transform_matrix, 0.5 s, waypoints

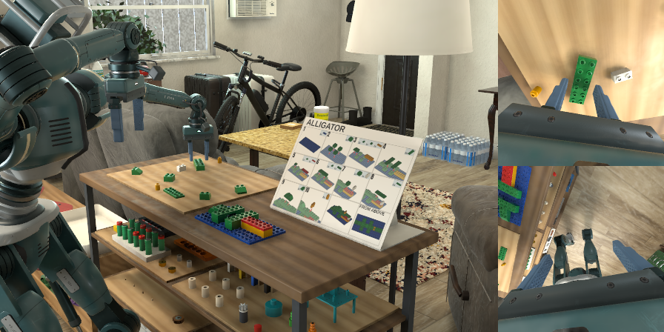R 331 -120 327, 0 0 -100, 0 -100 0, 110. L 262 691 49, -1 0 -100, -92 -38 1, 47. Base. Camera 825 -1292 590, -18 95 -27, 98 18 -1
right matrix: 1.000 0.000 0.000 0.331 0.000 -1.000 0.000 -0.120 0.000 0.000 -1.000 0.327; gripper: 0.110
left matrix: 0.383 -0.924 -0.005 0.262 -0.924 -0.383 -0.001 0.691 -0.001 0.005 -1.000 0.049; gripper: 0.047
base: 0.000 0.000 0.000

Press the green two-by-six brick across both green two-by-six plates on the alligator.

left matrix: 0.383 -0.924 -0.005 0.261 -0.924 -0.383 -0.001 0.691 -0.001 0.005 -1.000 0.028; gripper: 0.038
